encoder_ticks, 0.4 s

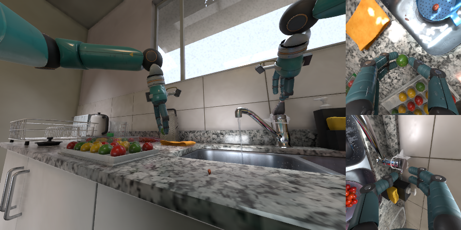R joints 137 59 -81 90 62 -73 67, 717 -111 372, 82 0 -57, 57 -1 82, 21, tips 0 -20 145, 12 19 147, -12 19 147. L joints 145 92 -97 117 -78 79 -83, 506 263 242, 29 -5 -96, -71 -68 -18, 20, tips 0 18 145, 12 -18 146, -12 -19 146. Torso joints 349. Base. Head 29 -9. Camera 165 41 227, 86 48 15, 49 -87 0
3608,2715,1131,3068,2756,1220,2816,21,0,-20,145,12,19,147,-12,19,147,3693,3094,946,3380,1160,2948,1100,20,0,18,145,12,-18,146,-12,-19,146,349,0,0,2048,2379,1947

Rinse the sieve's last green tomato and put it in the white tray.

3609,2715,1130,3068,2756,1220,2816,22,0,-20,145,12,18,146,-12,18,146,3681,3233,965,3373,1228,3085,967,5,0,12,143,12,-15,145,-12,-14,145,349,0,0,2048,2379,1947
